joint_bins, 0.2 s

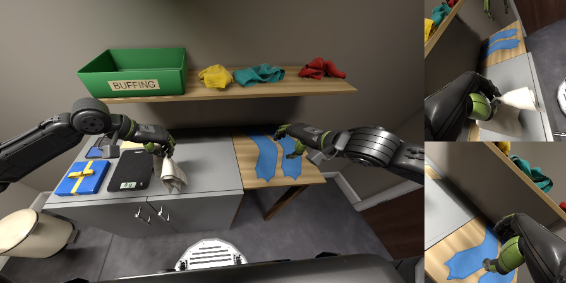R joints 85 94 -88 140 53 -45 46, 398 -281 999, 25 8 -97, 93 26 26, 60, tips 14 10 124, 21 84 126, 4 84 125, -13 85 122, -28 86 109. L joints 69 58 -62 123 89 -67 -4, 398 134 993, 0 0 -100, -41 91 0, 0, tips 15 -46 121, 22 -62 125, 4 -61 125, -12 -56 122, -27 -57 109. Torso joints 415. Base. Camera 100 -7 1382, 67 -5 -74, -8 -100 0

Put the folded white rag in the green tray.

128 128 128 128 128 128 128 158 128 128 128 128 128 128 128 128 128 128 128 128 128 128 128 130 130 130 131 125 127 137 0 128 128 128 128 128 128 128 128 128 128 128 128 128 128 128 128 128 128 128
